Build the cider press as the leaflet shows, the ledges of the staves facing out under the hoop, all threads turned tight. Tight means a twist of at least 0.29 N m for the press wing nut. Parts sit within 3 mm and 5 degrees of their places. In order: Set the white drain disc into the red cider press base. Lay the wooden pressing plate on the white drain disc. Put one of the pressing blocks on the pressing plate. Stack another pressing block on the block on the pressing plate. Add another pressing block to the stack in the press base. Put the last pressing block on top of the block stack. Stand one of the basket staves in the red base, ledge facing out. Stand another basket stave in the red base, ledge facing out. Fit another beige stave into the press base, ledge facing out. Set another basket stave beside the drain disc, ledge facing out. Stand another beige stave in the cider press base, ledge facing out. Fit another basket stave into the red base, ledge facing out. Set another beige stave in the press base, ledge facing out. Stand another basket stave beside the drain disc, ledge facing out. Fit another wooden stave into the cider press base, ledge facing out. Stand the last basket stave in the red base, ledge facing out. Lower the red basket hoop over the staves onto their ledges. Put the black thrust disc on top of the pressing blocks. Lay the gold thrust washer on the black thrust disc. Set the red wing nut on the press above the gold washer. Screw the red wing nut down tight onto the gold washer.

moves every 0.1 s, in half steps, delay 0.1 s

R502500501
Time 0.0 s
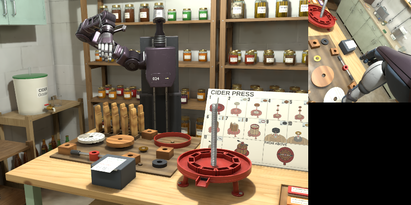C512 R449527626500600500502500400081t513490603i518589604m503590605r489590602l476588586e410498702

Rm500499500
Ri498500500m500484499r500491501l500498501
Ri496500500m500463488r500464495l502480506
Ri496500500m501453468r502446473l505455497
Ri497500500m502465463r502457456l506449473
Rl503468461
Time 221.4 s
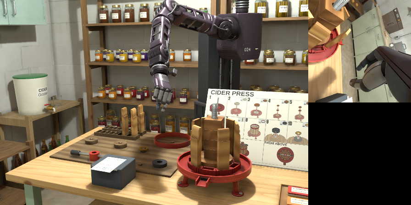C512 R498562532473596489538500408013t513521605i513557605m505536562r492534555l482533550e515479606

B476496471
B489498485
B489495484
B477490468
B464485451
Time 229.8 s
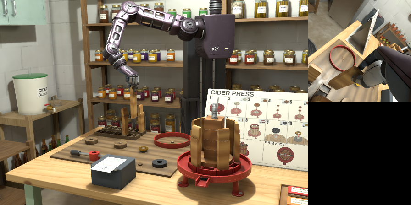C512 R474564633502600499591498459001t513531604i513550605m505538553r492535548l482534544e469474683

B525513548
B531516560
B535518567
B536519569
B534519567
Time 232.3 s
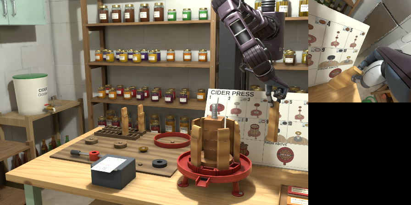C512 R605564540502600501594498534001t513530604i513550605m505538553r492535547l482535543e568474573

hold
hold
hold
R485500483498514503500
R470500461498530506500
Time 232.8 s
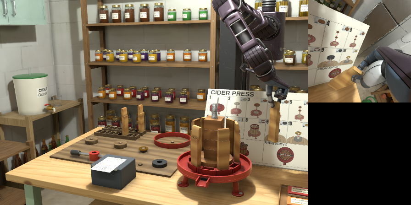C512 R606564539502600501594498533001t513530604i513550605m505538553r492535547l482535543e568474573

R454502439496546509500
R447504427495554511500
R440504420494560513500
R440502420496562514500
R440502420495562516500
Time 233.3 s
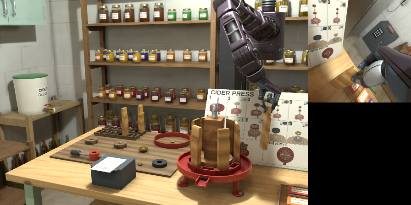C512 R592565522493600499599507491001t513530604i513550605m505538553r492535547l482535543e569475572

R441502418495562516500
R441504418496560514500
R442504421496558514500
R456512440498546511500
R471516460499532509500
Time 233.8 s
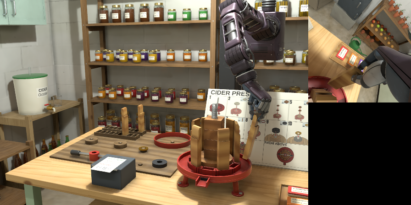C512 R577566502482598503581517443001t513530604i513550605m505538553r492535547l482535543e573480566

R485514479499518504500
R494506491
R500500500499502502500
hold
hold
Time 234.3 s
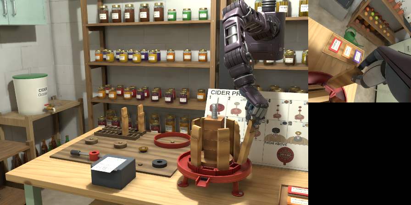C512 R573569498479598506573519435001t513530604i513550605m505538553r492535547l482535543e575485563

hold
hold
hold
hold
hold
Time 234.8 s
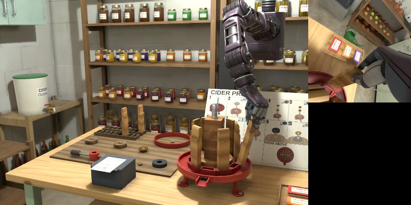C512 R573569498479598506573519435001t513530604i513550605m505538553r492535547l482535543e575484563

R491502513499498502500
R482504524498496503500
R480508527
R484510521499498502500
R492508512
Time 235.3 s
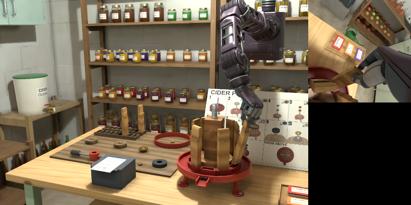C512 R570570502478597504574520436001t513530604i513550605m505538553r492535547l482535543e574483565

R499502504
hold
hold
R502498501499498502500
R502498501498498503500
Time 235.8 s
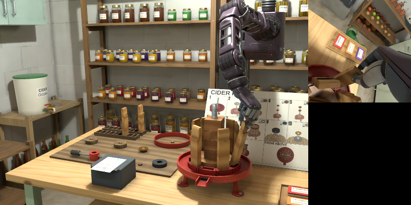C512 R569571502478597504574520436001t513530604i513550605m505538553r492535547l482535543e573483565

hold
hold
R503504502
R503510502499498502500
R508508503
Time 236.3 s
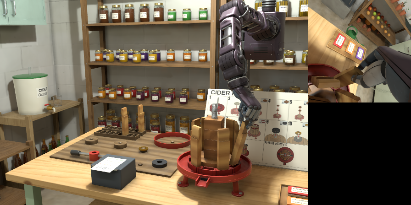C512 R569571502476597503575520437001t513530604i513550605m505538553r492535547l482535543e573483565

R513504502
R511502502
R503504502
R492504505499502494500
R484502506496502488500
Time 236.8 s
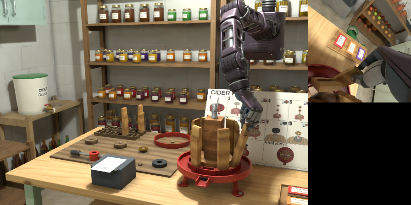C512 R570573502476597502575520437001t513530604i513550605m505538553r492535547l482535543e574484565

R478500507495500485500
R480500509495500485500
hold
hold
R503498502
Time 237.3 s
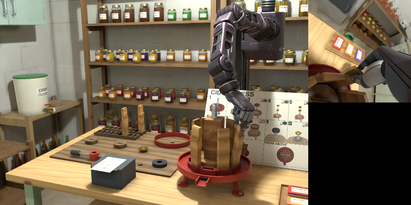C512 R566574503486599500576510436001t513530604i513550605m505538553r492535547l482535543e571487566

hold
hold
R491504506498500492500
R479510510497500483500
R473514511494500480500
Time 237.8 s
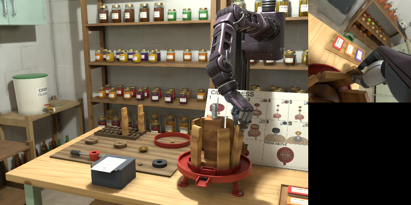C512 R565574504489599499576508436001t513530604i513550605m505538553r492535547l482535543e571488566

R478510507495500482500
R491502503495498490500
R501498503498498496500t500508498i501491497
R503498502t500503499i500497499
Rt500499500i500501500
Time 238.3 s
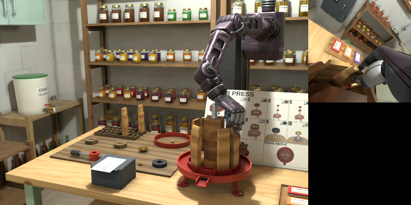C512 R561576505500600496577497436001t513530605i513550605m505538553r492535547l482535543e571495566

Rt500497500i500503500
Rt500495500i500505500
Rt500493500i500506500m500499504r500500503l500499503
Rt500495500i500503500r500499503
Rm500499506r500499506l500498505
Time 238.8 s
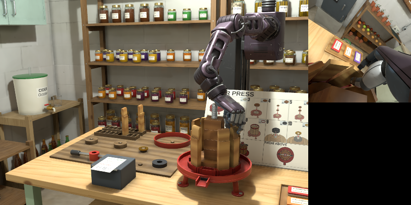C512 R561576505500600496577497436010t513524605i513556605m505537555r492535548l482534544e571495566

R503494502m500500505r500500504l500500503
R502476504m500500504r500500503l500500502e487486513
R502454504t499499500i499501500m500501503r500499503l501500502
R502430504m500500502l501499502
R503416502
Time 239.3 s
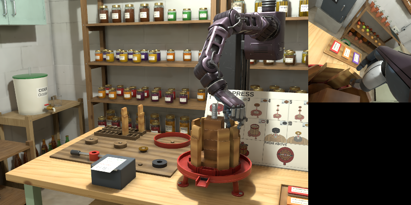C512 R561570505500600496577497436012t513522605i513557605m505537561r492534554l482533549e568492568

R504404501t500499500m500500501
R504400501
R503414502
R503438502
R503466502
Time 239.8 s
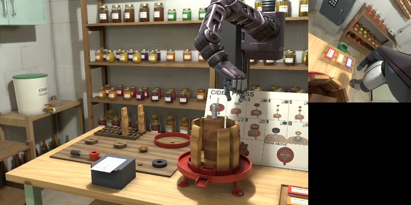C512 R561548505499600496577498436014t513521605i512558605m506537562r492533555l482533550e566477573

hold
hold
hold
B498500496
B491500485
B481500468
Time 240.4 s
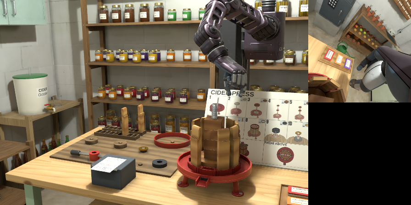C512 R561546505500600496577498436014t512521605i512558605m506537562r492533555l482533550e566474574

B472500452
B465500440
B461500433
B460501431
B461501433
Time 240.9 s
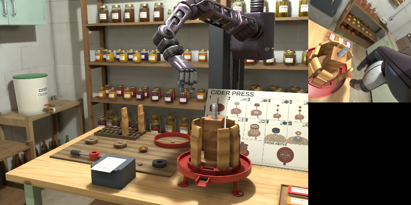C512 R520546528499600496564497423014t512521605i512558605m506537562r492533555l482533550e538474595

B465501440
B471500450
B480500464
B490500482
B494499490
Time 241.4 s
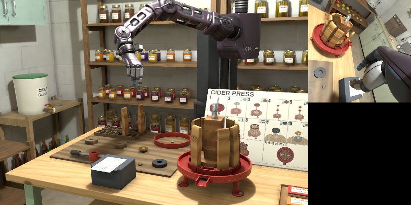C512 R480546563499600496548497412014t512521605i512558605m506537562r492533555l482533550e512474625

B490496482
B481492466
B473488450
B466486438
B462486432
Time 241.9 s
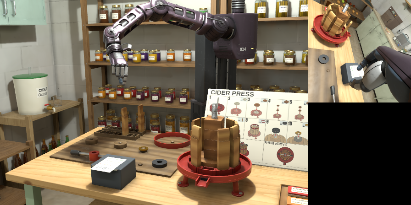C512 R463546579497600497539498408014t512521605i512558605m506537562r492533555l482533550e499474639

B461485430
B464486434
B469488443
B475490455
B483493470
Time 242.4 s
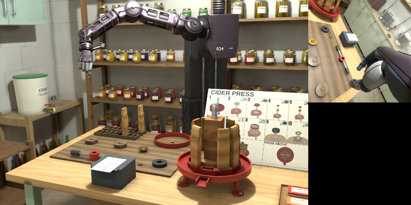C512 R425546626497600497517497402014t512521605i512558605m506537562r492533555l482533550e473474678

hold
hold
hold
hold
hold
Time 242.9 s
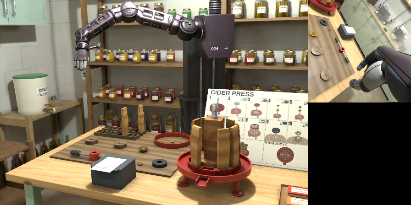C512 R417546642497600497510497401014t512521605i512558605m506537562r492533555l482533550e469474687

hold
hold
hold
hold
R528510501500490500500
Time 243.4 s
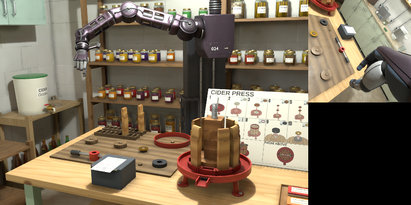C512 R416546642497600497510497401014t512521605i512558605m506537562r492533555l482533550e469474687

R553524506498476499500
R583538511497462498500
R601546513498454496500
R613552514498448496500
R614554512496446495500
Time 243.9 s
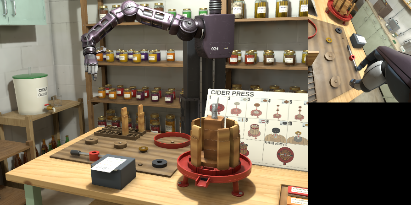C512 R431553644499600495532496405014t512521605i512558605m506537562r492533555l482533550e470472692

R614556512496446495500
R616556513497446493500
R614554515499446494500
R616554513498446496500
R614556512498448496500
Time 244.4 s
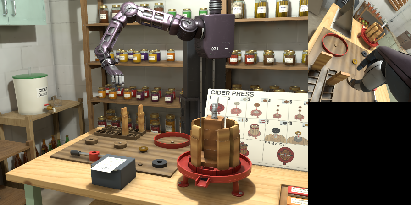C512 R458566647505600493571491430014t513521605i512558605m506537562r492533555l482533550e469474694

R605556511499452494500
R577556510501464496500
R544550505501478498500
R521532501
hold
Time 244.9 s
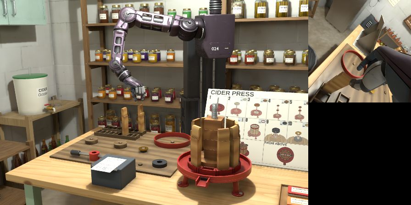C512 R480581650511599495590488459014t513521605i512558605m506537562r492533555l482533550e467482687

R504500501500500500500
R503498499
hold
R501508498
R500524500500498500500
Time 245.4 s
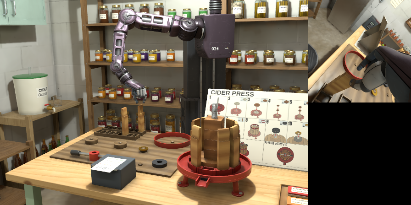C512 R481582650511599495591488460014t513521605i512558605m506537562r492533555l482533550e467483686

R500534500
R500538500
R502530501
hold
hold
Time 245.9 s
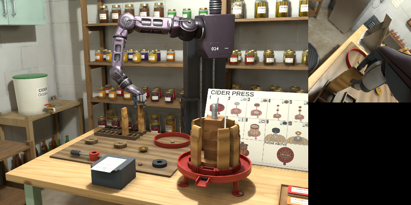C512 R480590650511599495591488461014t513521605i512558605m506537562r492533555l482533550e466489683

hold
Rt500505500i500495500
hold
Rt500505500i501494500
Rt500505500i501494500
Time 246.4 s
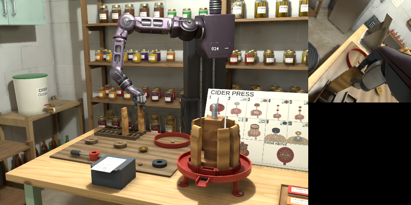C512 R480590650511599495591488461009t513524605i513554606m506537562r492533555l482533550e466489683

Rt500504500i501495500
Rt500505500i501494500
Rt500502499i500497499
Rt501507498i501493497m500500499r500501499l500500499
Rt501511496i502489495m500500497r500500497l500500498
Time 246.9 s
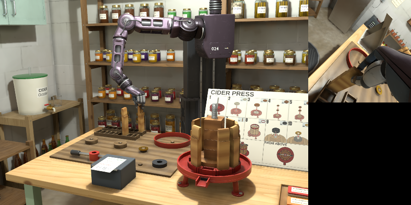C512 R480590651511599495591488461003t513528605i513549606m505537562r492533555l482533550e466489683

Rt501513496i502488496
Rm500500497l501500498
Rm500500497r500500498l501501498
R503490499r500500498e500498512
R503476499m500500497r500500498l500500498
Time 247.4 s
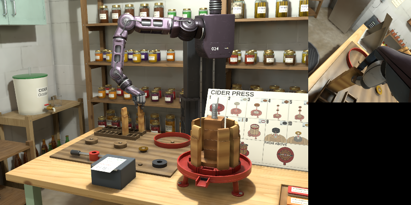C512 R480590651511599495591488461001t512529604i514548606m506537559r492533553l483533547e466489683

R503464499t502512496r500500498l500500498
R503462499
R504470498m500500498r499500498l500501498
R503486499
hold
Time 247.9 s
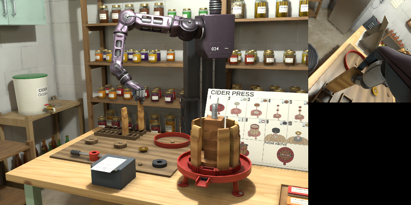C512 R481583650511599495591488461001t513529604i514548606m506537555r492533549l482534544e467484687

Rm500501498r500501499l500501499
hold
R503496499
R503486499
R503476499r500501499
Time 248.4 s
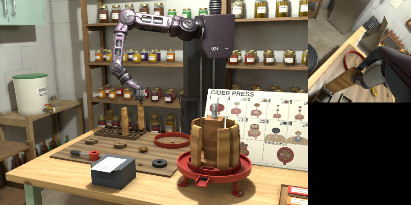C512 R480583651511599495591488461002t513529604i514548606m506538552r492534548l482535543e467483687

R503472499
R503476499
R501486498
hold
hold
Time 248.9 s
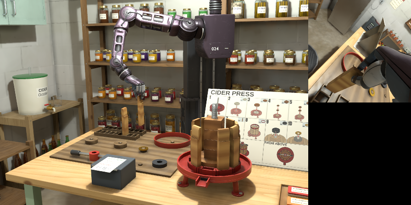C512 R480577651511599495591488461002t513529604i514548606m506538552r492535547l482535543e468480689

R503498499
hold
B503501502
B512505510
B525511520
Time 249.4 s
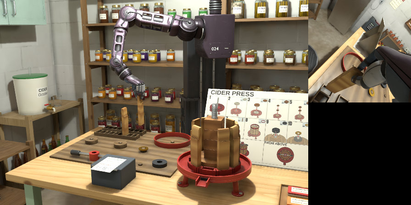C512 R481577650511599495591488461002t513529604i514548606m506538552r492535547l482535543e468479689

B538517530
B548522538
B554525543
B556527545
B554526544
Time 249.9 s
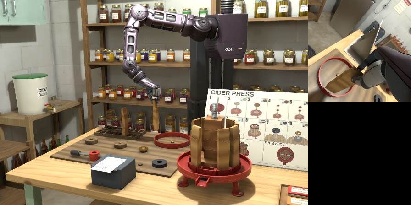C512 R502577621511599496595488471002t513529604i514548606m506538552r492535547l482535543e485479658

B549523540
B541519534
B530514525
B518508514
hold
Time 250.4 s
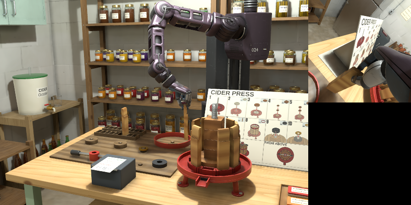C512 R533577591511599498598488484002t513529604i514548606m506538552r492535547l482535543e510480626

hold
hold
hold
hold
hold
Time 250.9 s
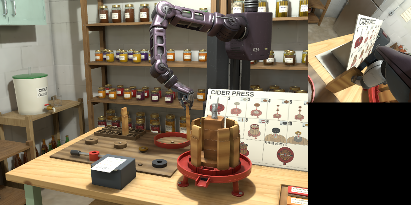C512 R533577591512599498598488485002t513529604i514548606m506538552r492535547l482535543e511480624

hold
hold
R502466497498502499500
R503432488494506498500
R504404469483516494500
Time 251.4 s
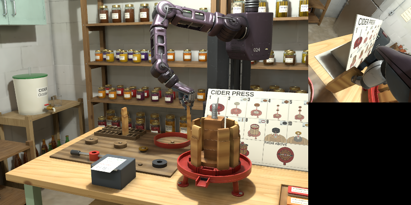C512 R534575590512599498598488485002t513529604i514548606m506538552r492535547l482535543e512478625

R502396449470528488500
R501398429459538485500
R501406417457544486500
R502410408458546492500
R504414402463550495500
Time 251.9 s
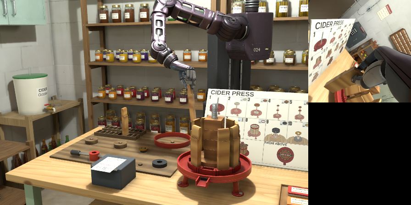C512 R534551576516594469590473466002t513529604i514548606m506538552r492535547l482535543e513470641

R507428390467556500500
R508448381475562502500
R510470375485564505500
R509484372495568504500
R508490374504570501500
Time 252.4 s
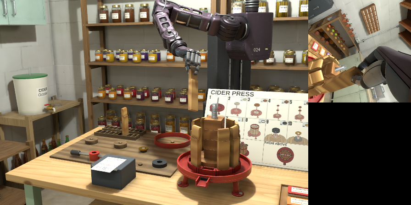C512 R534535548494583445566462436002t513529604i514548606m506538552r492535547l482535543e510476643

R509488377510570495500
R506490385517566489500
R506490392520564484500
R503492397524562478500
R502494401526558471500
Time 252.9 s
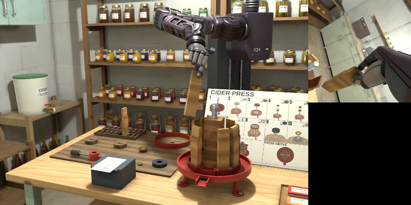C512 R534533519473590465518469407002t513529604i514548606m506538552r492535547l482535543e513488616

R502498406526554464500
R503500411525552461500
R502514420523546460500
R503536430521540461500
R503576454513526473500
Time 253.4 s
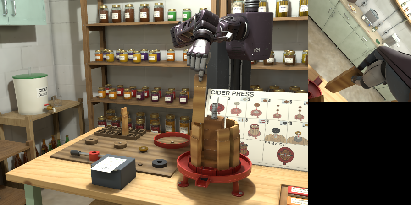C512 R534533496494600495468494406002t513529604i514548606m506538552r492535547l482535543e531503586

R504610479506514487500
R501630498
R501626503
R502600504
R503568502
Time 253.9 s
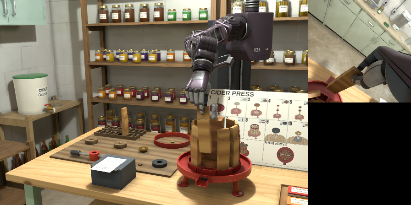C512 R534558490507600502456505410002t513529604i514548606m506538552r492535547l482535543e543512579

R502536504
R502516504
hold
hold
hold
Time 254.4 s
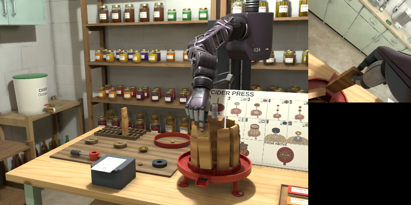C512 R534568490506600502456504410002t513529604i514548606m506538552r492535547l482535543e545517578

hold
hold
R501496506
hold
R501496506
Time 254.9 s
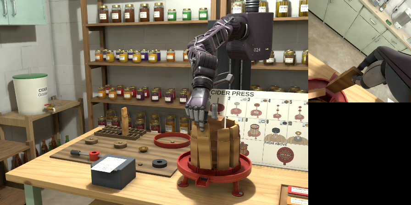C512 R534568490506600502456504410002t513529604i514548606m506538552r492535547l482535543e545516578

hold
hold
hold
R507500519498498499500
R514504533497496498500
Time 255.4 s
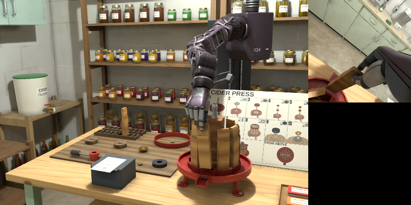C512 R534568490506600502456504410002t513529604i514548606m506538552r492535547l482535543e544516579

R515508539497496498500
R514508530
R510506518499498497500
hold
hold
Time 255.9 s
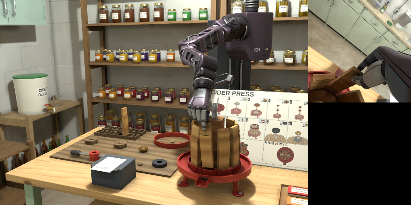C512 R537570497508600500458503409002t513529604i514548606m506538552r492535547l482535543e535517585

hold
hold
R502502501
R502508501502500501500
R497506501
